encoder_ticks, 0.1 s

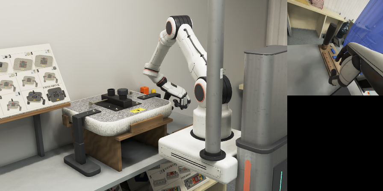R joints 20 45 88 -64 78 120, 564 -347 132, 7 -12 -99, -72 -69 3, 21, tips 23 36 155, 24 95 157, 9 61 106, -14 58 94, -30 55 85. Torso joints 542. Base. Camera -692 1026 748, 72 -64 -27, -67 -74 -3
2279,2556,3054,1323,2940,3417,21,23,36,155,24,95,157,9,61,106,-14,58,94,-30,55,85,542,0,0,2048

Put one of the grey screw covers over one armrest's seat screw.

2308,2569,3077,1352,2965,3440,15,23,38,155,25,89,154,9,62,104,-14,58,92,-30,56,84,542,0,0,2048
